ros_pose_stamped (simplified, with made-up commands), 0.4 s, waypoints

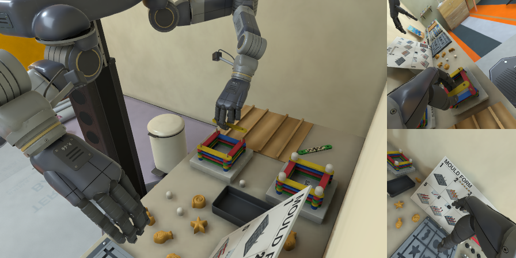R 371 -473 1053, 0 0 -100, 100 0 0, 96, tips 15 -12 123, 21 106 124, 4 106 125, -13 107 122, -28 104 102. L 387 11 904, 0 0 -100, 18 98 0, 14, tips 15 -31 125, 24 -61 125, 6 -60 125, -10 -40 65, -21 -39 58. Base. Camera 629 -660 1397, -38 72 -58, 90 43 -7
right_pose: {position: {x: 0.3711, y: -0.4731, z: 1.0525}, orientation: {x: -0.707, y: -0.707, z: 0.001, w: 0.001}}
right_gripper: {position: 0.0960}
right_thumb: {thumb_x: 0.0149, thumb_y: -0.0120, thumb_z: 0.1231}
right_index: {index_x: 0.0211, index_y: 0.1056, index_z: 0.1242}
right_middle: {middle_x: 0.0039, middle_y: 0.1063, middle_z: 0.1253}
right_ring: {ring_x: -0.0126, ring_y: 0.1067, ring_z: 0.1216}
right_little: {little_x: -0.0281, little_y: 0.1044, little_z: 0.1022}
left_pose: {position: {x: 0.3870, y: 0.0105, z: 0.9037}, orientation: {x: -0.092, y: -0.996, z: -0.002, w: 0.001}}
left_gripper: {position: 0.0140}
left_thumb: {thumb_x: 0.0150, thumb_y: -0.0312, thumb_z: 0.1246}
left_index: {index_x: 0.0243, index_y: -0.0605, index_z: 0.1250}
left_middle: {middle_x: 0.0063, middle_y: -0.0599, middle_z: 0.1255}
left_ring: {ring_x: -0.0103, ring_y: -0.0403, ring_z: 0.0647}
left_little: {little_x: -0.0211, little_y: -0.0395, little_z: 0.0584}
base: {forward: 0.0000, left: 0.0000, turn_left: 0.000}

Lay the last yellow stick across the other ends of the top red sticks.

right_pose: {position: {x: 0.3711, y: -0.4729, z: 1.0528}, orientation: {x: -0.707, y: -0.707, z: 0.001, w: 0.000}}
left_pose: {position: {x: 0.3868, y: 0.0123, z: 0.8982}, orientation: {x: -0.096, y: -0.995, z: -0.002, w: 0.001}}
left_gripper: {position: 0.0116}
left_thumb: {thumb_x: 0.0155, thumb_y: -0.0328, thumb_z: 0.1235}
left_index: {index_x: 0.0241, index_y: -0.0598, index_z: 0.1248}
left_middle: {middle_x: 0.0062, middle_y: -0.0596, middle_z: 0.1249}
left_ring: {ring_x: -0.0105, ring_y: -0.0405, ring_z: 0.0645}
left_little: {little_x: -0.0206, little_y: -0.0394, little_z: 0.0583}
